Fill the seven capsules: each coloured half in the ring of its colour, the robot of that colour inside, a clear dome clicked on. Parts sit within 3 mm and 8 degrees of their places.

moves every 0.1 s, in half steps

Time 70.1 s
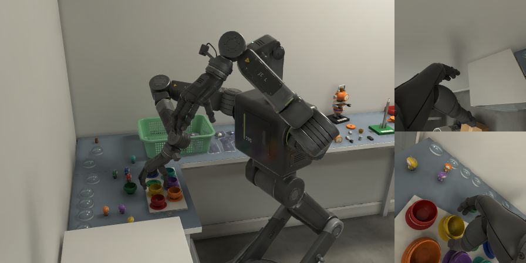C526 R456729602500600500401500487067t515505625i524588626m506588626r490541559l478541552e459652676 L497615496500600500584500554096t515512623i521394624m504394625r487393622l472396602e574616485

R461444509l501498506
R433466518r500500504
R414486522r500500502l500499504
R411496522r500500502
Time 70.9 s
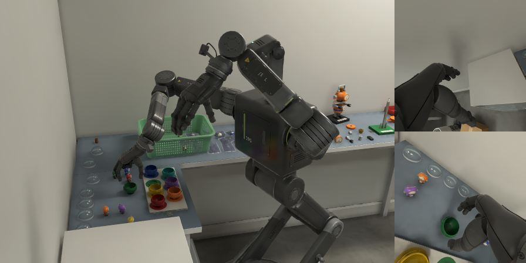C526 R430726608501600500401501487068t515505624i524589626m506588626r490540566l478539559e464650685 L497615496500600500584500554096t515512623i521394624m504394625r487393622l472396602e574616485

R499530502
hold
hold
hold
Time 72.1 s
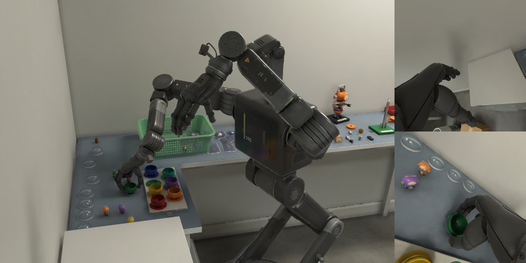C526 R429736608500600499401500488054t515512625i524581626m506579626r490540566l478539559e462654683 L497615496500600500584500554096t515512623i521394624m504394625r487393622l472396602e574616485

Rt500499500i500495500m501500500
R503498500i500495500
R504488501t500501500i500499500m500498500
R506472502t501511499i499497499m500494498r500500499l501500499
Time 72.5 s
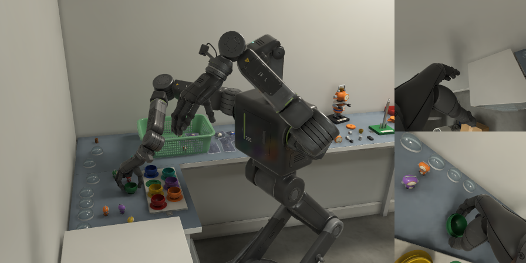C526 R429735608500600499401500488053t515510625i524578626m506578626r490540566l478539559e463654683 L497615496500600500584500554096t515512623i521394624m504394625r487393622l472396602e574616485

R519454511t501519498i499494499m500491498r500500497l501500497
R545446524t501523496i499491498m500490497
R572454539t501521497r500500497
R591476550t501521497i499489499m499488498r500500497l501501497
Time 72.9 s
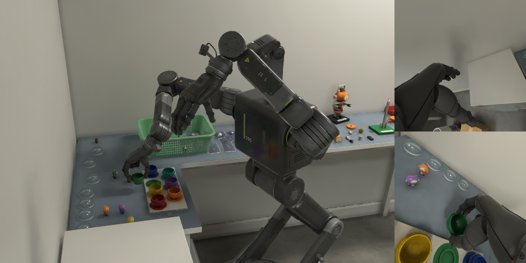C526 R439726614499600499401499488049t515513624i524578625m506578625r490540563l479539556e467652691 L497615496500600500584500554096t515512623i521394624m504394625r487393622l472396602e575616485

R591496550i499489499
R575510541r500500497
R548512527m500489497r500501497l500500498
hold
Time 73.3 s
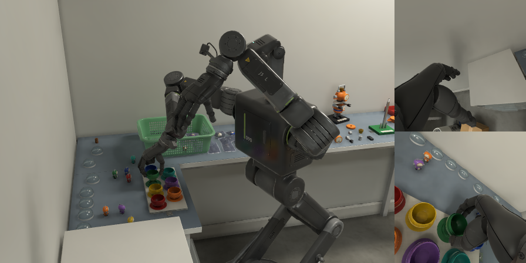C526 R452728621499600499401499488049t515513624i524577626m506577626r490541559l479540553e474655700 L497615496500600500584500554096t515512623i521394624m504394625r487393622l472396602e575616485

R506500502
Rr500501498l500501498
hold
R501500498
R501514498r499501499l500501499
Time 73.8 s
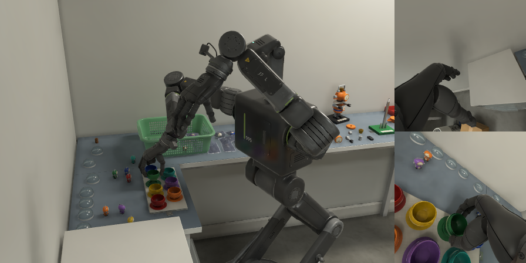C526 R452728621500600499401499488049t515513624i524577626m506577626r490542557l479541551e474655700 L497615496500600500584500554096t515512623i521394624m504394625r487393622l472396602e574616485

R500528500
R500528500
R500518500
hold
